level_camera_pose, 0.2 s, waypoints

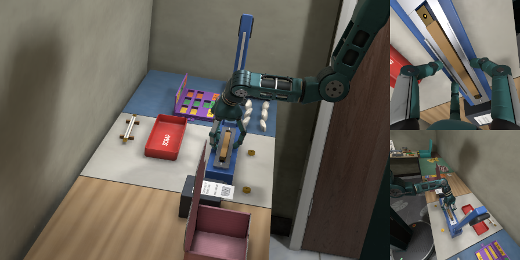R 184 844 1747, 0 100 0, 37 0 -93, 58, tips 0 -35 152, 37 21 153, -30 17 152. Base. Camera 938, 5 42 91, 99 -11 0
R546711687500600500537500407058t500500500i500500500m500500500 B500500500

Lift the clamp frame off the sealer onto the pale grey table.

R546707687500600500537500407043t500506498i487492497m508495498
